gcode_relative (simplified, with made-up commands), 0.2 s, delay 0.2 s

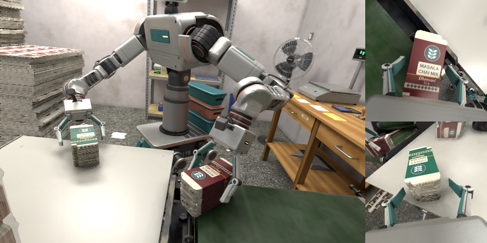R 596 279 26, 6 87 -50, 100 -6 0, 129. L 349 698 47, 44 3 -90, 6 -100 0, 122. Camera 673 1030 413, -52 -76 -38, -84 53 9

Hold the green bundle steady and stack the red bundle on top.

T1 G91 G1 X0.0 Y0.0 Z0.0 A0.0 B0.0 C0.0 S63.6
T2 G91 G1 X0.0 Y0.0 Z0.0 A0.0 B0.0 C0.0 S48.1
